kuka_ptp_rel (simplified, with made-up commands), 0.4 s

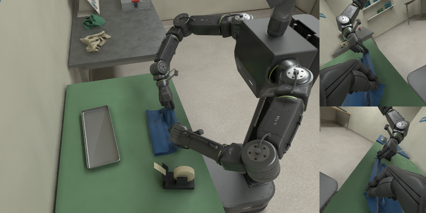R joints 73 48 -99 101 115 -46 -46, 419 -93 54, -23 9 -97, 10 99 6, 0, tips 11 34 106, 21 41 105, 5 44 107, -8 35 50, -18 34 45. L joints 73 50 -98 102 115 -46 -46, 416 101 56, -23 -9 -97, -11 99 -6, 0, tips 12 -35 106, 20 -38 104, 6 -44 107, -8 -34 50, -18 -34 45. Torso joints 726. Base. Camera 621 750 912, -12 -70 -70, -98 18 -2

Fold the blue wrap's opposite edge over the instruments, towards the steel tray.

R: PTP_REL {A1 3.91, A2 -3.34, A3 1.30, A4 -6.57, A5 0.13, A6 -1.65, A7 1.24}
R: SET_little({little_x -0.4, little_y 0.0, little_z -1.0})
L: PTP_REL {A1 4.00, A2 -3.66, A3 1.44, A4 -7.10, A5 0.39, A6 -1.89, A7 1.07}
L: SET_ring({ring_x -0.9, ring_y -0.7, ring_z -0.6})
SET_torso({t1 -0.9})
